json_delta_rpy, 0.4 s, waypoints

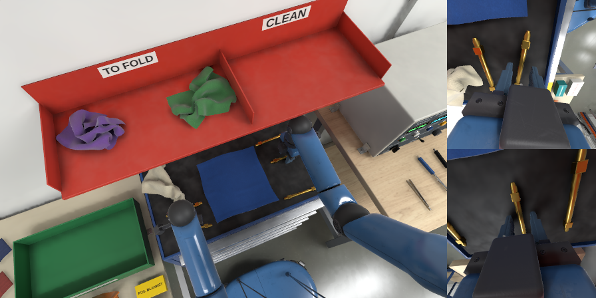R 572 -221 16, -1 0 -100, 100 1 -1, 36. L 443 217 27, 0 0 -100, -97 22 0, 36. Base. Camera 238 157 991, 42 -14 -90, -37 -93 -2

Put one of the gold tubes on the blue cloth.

{"right": {"position": {"x": 0.1, "y": 0.4, "z": -3.9}}, "left": {"position": {"x": 0.3, "y": 0.1, "z": -4.8}}}
